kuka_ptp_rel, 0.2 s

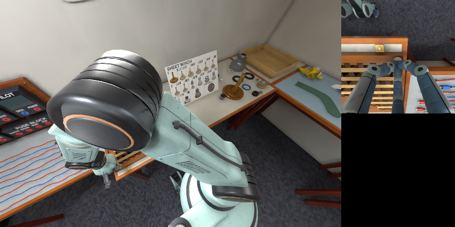R joints -55 32 111 -12 33 4, 251 384 56, 0 1 -100, 49 87 1, 0, tips 0 -8 147, 6 3 147, -7 3 147. Torso joints 276. Base. Camera 33 174 693, 48 -27 -83, -48 -88 0

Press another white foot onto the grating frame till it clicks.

PTP_REL {A1 0.06, A2 0.74, A3 -0.15, A4 -0.22, A5 -0.55, A6 0.19}
GRIP(0.2)
